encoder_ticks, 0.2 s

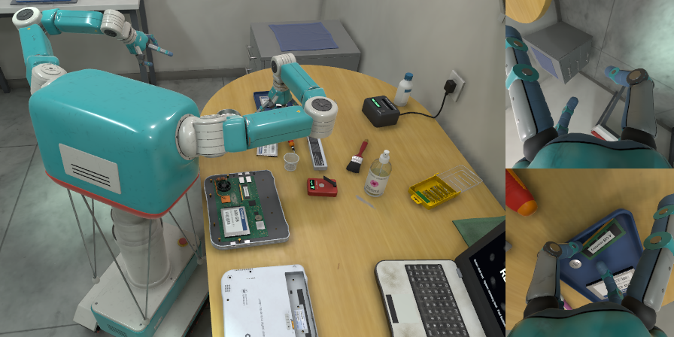R joints 74 69 -59 100 89 -89 2, 507 -312 768, 4 3 -100, 71 70 5, 33, tips 0 -23 123, 96 0 108, 0 23 123, -93 0 111. L joints 86 75 -57 132 -109 75 -98, 484 198 898, 60 -20 -77, -80 -9 -60, 60, tips 0 37 123, 96 0 108, 0 -36 123, -96 0 108. Torso joints 252. Base. Camera -664 -698 1674, 67 27 -69, 40 -91 3
2889,2829,1376,3188,3060,1038,2076,33,0,-23,123,96,0,108,0,23,123,-93,0,111,3030,2903,1397,3554,804,2897,938,60,0,37,123,96,0,108,0,-36,123,-96,0,108,252,0,0,2048

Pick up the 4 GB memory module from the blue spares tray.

2891,2818,1374,3178,3056,1038,2076,34,0,-24,123,97,0,109,0,23,123,-96,0,108,3030,2903,1397,3553,804,2896,938,60,0,37,123,96,0,108,0,-37,123,-97,0,108,252,0,0,2048
